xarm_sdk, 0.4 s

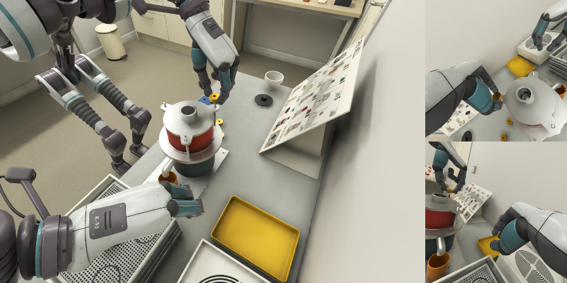R 857 -357 180, 15 46 -88, 69 58 43, 15, tips 21 40 153, 30 76 154, 6 75 154. L 783 -93 238, 1 0 -100, -98 17 -1, 9, tips 21 -38 153, 23 -79 155, 9 -55 79. Base. Camera 978 -442 540, -31 55 -77, 86 50 1
right.set_servo_cartesian([856.6, -357.0, 180.2, 154.1, -13.3, 136.6])
right.set_gripper_position(105)
right.move_thumb(21.4, 40.3, 153.4)
right.move_index(29.7, 75.6, 154.2)
right.move_middle(6.0, 75.3, 154.1)
left.set_servo_cartesian([783.2, -93.4, 238.2, -179.7, 0.2, -100.0])
left.set_gripper_position(62)
left.move_thumb(21.4, -38.3, 152.9)
left.move_index(23.2, -79.4, 154.7)
left.move_middle(8.9, -55.2, 79.1)
base.move(0.0, 0.0, 0.0)

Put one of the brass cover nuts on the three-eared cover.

right.set_servo_cartesian([856.7, -357.1, 180.0, 154.1, -13.3, 136.6])
right.set_gripper_position(106)
right.move_thumb(21.6, 40.3, 153.4)
right.move_index(29.7, 75.5, 153.9)
right.move_middle(6.0, 75.6, 154.4)
left.set_servo_cartesian([784.4, -93.5, 236.4, -179.2, 0.4, -100.0])
left.set_gripper_position(0)
left.move_thumb(22.1, -46.7, 150.9)
left.move_index(24.1, -71.5, 153.1)
left.move_middle(8.9, -55.3, 79.0)
base.move(0.1, -0.1, 0.0)
